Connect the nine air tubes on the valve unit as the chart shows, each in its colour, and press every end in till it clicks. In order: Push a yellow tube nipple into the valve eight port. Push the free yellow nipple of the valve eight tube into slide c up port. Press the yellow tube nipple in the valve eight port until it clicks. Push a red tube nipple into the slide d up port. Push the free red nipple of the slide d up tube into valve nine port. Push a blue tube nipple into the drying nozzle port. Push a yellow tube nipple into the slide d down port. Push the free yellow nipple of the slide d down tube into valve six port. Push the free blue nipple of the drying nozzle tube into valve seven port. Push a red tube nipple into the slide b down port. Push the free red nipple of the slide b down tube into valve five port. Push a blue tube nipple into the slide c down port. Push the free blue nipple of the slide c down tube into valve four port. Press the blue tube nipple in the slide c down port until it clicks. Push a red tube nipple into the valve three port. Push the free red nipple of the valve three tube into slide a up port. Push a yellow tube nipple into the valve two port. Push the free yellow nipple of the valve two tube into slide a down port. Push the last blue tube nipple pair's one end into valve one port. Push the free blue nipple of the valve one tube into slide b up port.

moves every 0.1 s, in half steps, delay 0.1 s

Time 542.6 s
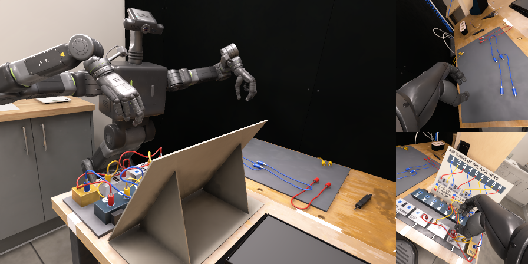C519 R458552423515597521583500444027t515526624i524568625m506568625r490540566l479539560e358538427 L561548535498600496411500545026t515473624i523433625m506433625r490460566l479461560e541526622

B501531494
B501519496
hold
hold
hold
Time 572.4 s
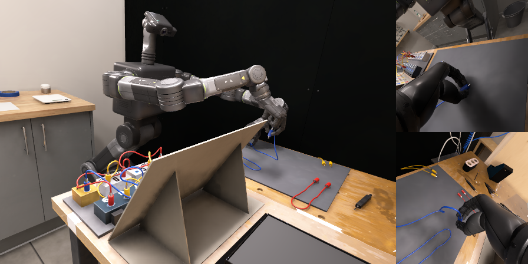C519 R578567470500599514589507455007t515535624i524556625m506557625r490542556l478541551e481537453 L576603532500600500600500508013t515469624i523441625m507441625r490457556l478458551e550550585

L496436500500482498500t500507500i500492500m500492500r500500503l500501501
L496452498500468496500t500508500i500490500m500490500r500501504l501502505
L496470498500460496500r501504505l500501504
L498480496500460496500r500502505l501501506
L498484494500460496500r500500504
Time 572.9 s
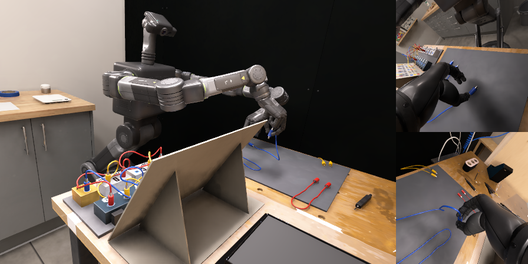C519 R578567470500599514589507455007t515535624i524556625m506557625r490542556l478541551e481537453 L576591532502600500596498527032t515477624i523430625m507430625r490459560l478460554e551544592

L496486494500460496500r500499503l501501504
L496486494500460496500r500500502l500500502e500492540
L496488496500460496500l500500501
L496488496500460496500r500501501
L496490496500460496500r500500501
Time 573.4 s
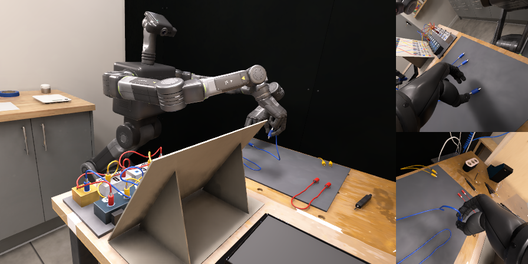C519 R578567470500599514589507455007t515535624i524556625m506557625r490542556l478541551e481537453 L576588530505600502581495559034t515478624i523429625m507429625r490459565l479461559e552543603

L498492494500460496500
L498492494500460496500
L496492494498460496500
L496490494500460494500e496486530
L498492494500460494500e496484526
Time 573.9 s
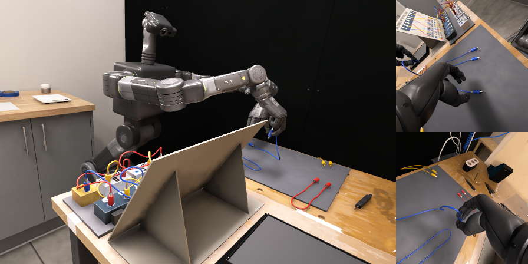C519 R578567470500599514589507455007t515535624i524556625m506557625r490542556l478541551e481537453 L576587529508600504555492583034t515478624i523429625m507429625r490460566l479461559e551542612

Rt500512497m500493497 L498492494500460496500e496486522
L498492494500460496500
L496492494500460496500
L496492494500460494500
L496494494500460496500
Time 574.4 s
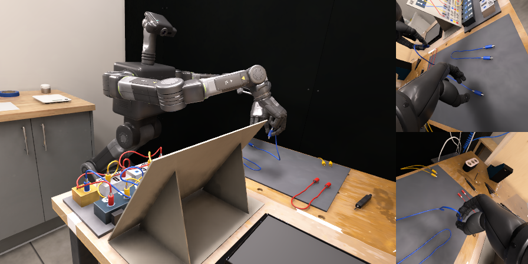C519 R578567470500599514589507455007t515535624i524556625m507557625r490542556l478541551e481537453 L576585528509599508522490597034t515478624i523429625m507429625r490460566l479461559e550538618

L498492494500460496500
L498492494500460496500
L498492494500460494500
L496492494500460494500e498476498
L496494494500458496500
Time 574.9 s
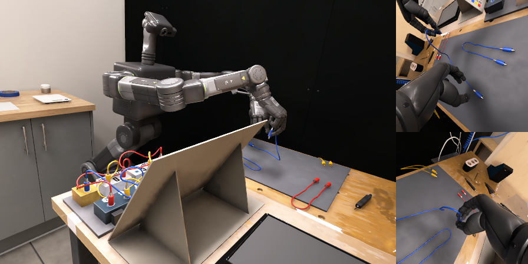C519 R578567470500599514589507455007t515535624i524556625m507557625r490542556l478541551e481537453 L576584526510599511486490599034t515478624i523429625m507429625r490460566l479461559e549535620

L496492492500458496500
L498496494500460496500
R496492500 L500492494500460496500
R492464510500502498500 L498492494502460496500
R488434520502502496500 L496492494502460496500
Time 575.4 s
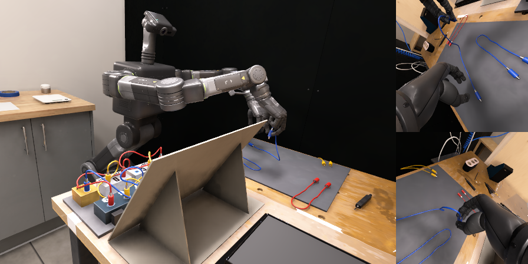C519 R578567470500599514589507455007t515535624i524556625m507557625r490542556l478541551e481537454 L576583525509599514452492587034t515478624i523429625m507429625r490460566l479461559e550531617

R484412526502502494500t500511496i499495498m499493497 L496494494500460494500
R482404528500504494500e502448510 L496494494500460494500
R482406528500504496500e500446514 L498492494500460496500e504486466
R484414524500504496500t500513496e502454518 L498492494500460496500e504484462
R486422520e504460520 L500492494502460496500e502488458
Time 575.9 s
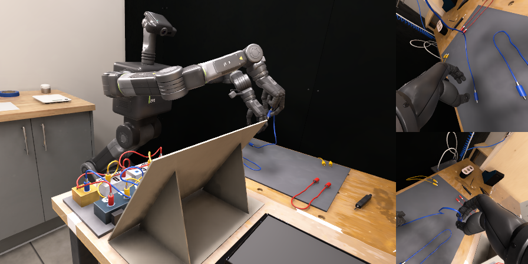C519 R575547476504599514588503452007t515534624i524556625m506556625r490542556l478541551e481526455 L576582524506598517424493565034t515478624i523429625m507429625r490460566l479461559e550528611

R488432516500502496500e502462514 L498494494502462496500e502492460
R492456510i499494498 L498496496500476496500
L498498500500490498500
hold
hold
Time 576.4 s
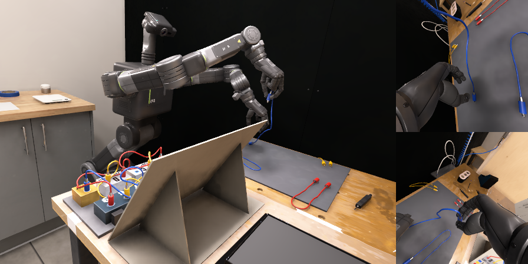C519 R573534480507599514587501451007t515535624i524556625m506557625r490542556l478541551e481519458 L576581523505598519410496544034t515478624i523429625m507429625r490460566l479461559e550526604

hold
R492476502 L496496498500484498500
R490454502502502498500 L496494496500468496500
R488444494 L498492492500460496500
R490456484500502498500 L498492494502460496500
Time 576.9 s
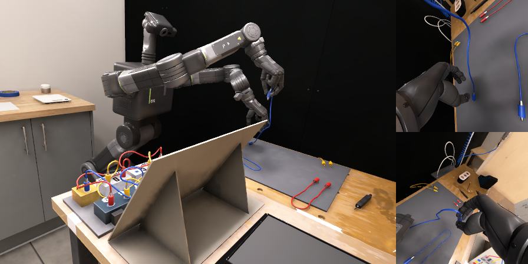C519 R573530480507599515587501451007t515535624i524556625m506557625r490542556l478541551e481517459 L576581523503598519406497534034t515478624i523429625m507429625r490460566l479461559e550526601

R494472474 L498494494502464496500
R496486466500500498500 L498496496502470496500e496494462
R498494464 L498496498500476496500
R498496466 L498494498500482498500
R498500470 L498496498500490500500
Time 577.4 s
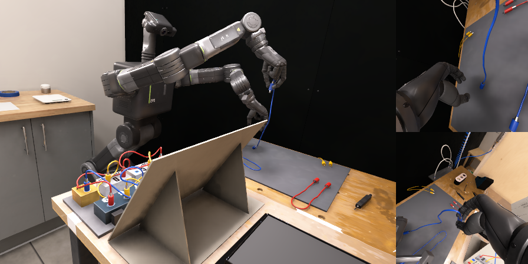C519 R572524473509598515587500450007t515535624i524556625m506557625r490542556l478541551e479514458 L576579521501598521400500505034t515478624i523429625m507429625r490460566l479461559e550524592

R498498476 L498496500
R498498486
hold
hold
hold
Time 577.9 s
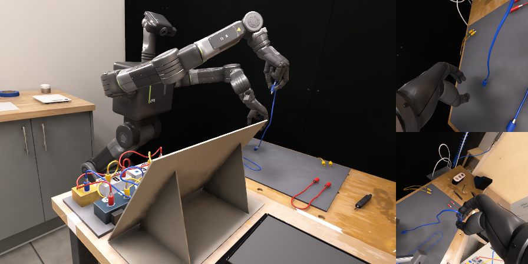C519 R572524468509598515587500450007t515535624i524556625m506557625r490542556l478541551e479514457 L576579521500598521400500500034t515478624i523429625m507429625r490460566l479461559e549525591

hold
hold
R496498502
hold
hold
hold
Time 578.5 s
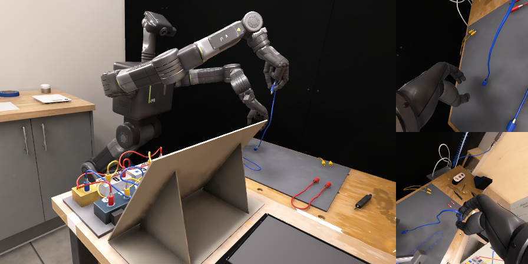C519 R572524468509598515587500450007t515535624i524556625m506557625r490542556l478541551e478514457 L576579521500598521400500500034t515478624i523429625m507429625r490460566l479461559e549525591

L508510496502502506500
L520524490504504516500
L528534484506504522500
L528538482506506522500
L518542482506506518500
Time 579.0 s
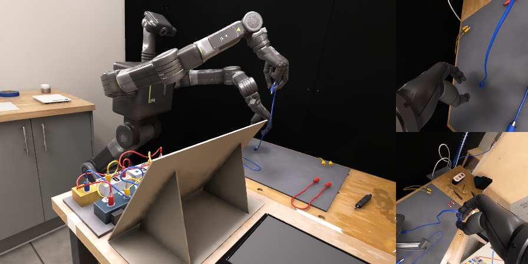C519 R572524468509598515587500450007t515535624i524556625m506557625r490542556l478541551e478514457 L580585519489596524401488503034t515478624i523429625m507429625r490460566l479461559e549527588

L508544486504504512500
R496496502 L498538488
L494532492e498512486
L494516494
hold
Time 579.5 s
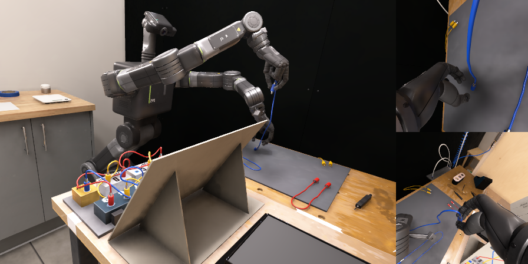C519 R572524468509598515587500450007t515535624i524556625m506557625r490542556l478541551e478514457 L581595515482595527402481505034t515478624i523429625m507429625r490460566l479461559e549533581

hold
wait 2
L498498502
Rt501513495m499492496
hold
L498498502
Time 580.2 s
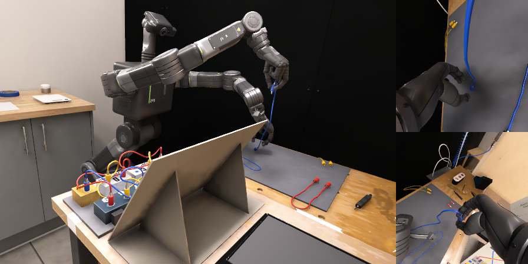C519 R572524468509598515587500450006t515535624i524556625m506556625r490542556l478541551e478514457 L581595515483595527402481505034t515478624i523429625m507429625r490460566l479461559e549533581

hold
hold
hold
L494512492498502500500t500497500i500501500
L488526486494504500500t501493499i500503500m499503500r500500499l500500499
